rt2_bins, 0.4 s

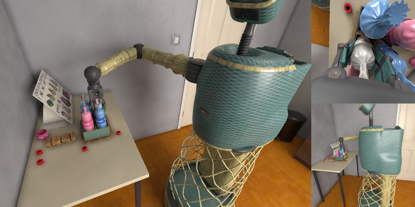R 620 -459 153, 1 1 -100, 100 -9 1, 56. Base. Camera 743 433 737, -44 -72 -54, -87 49 5

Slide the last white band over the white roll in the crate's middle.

0 128 128 128 127 129 128 93 128 128 128
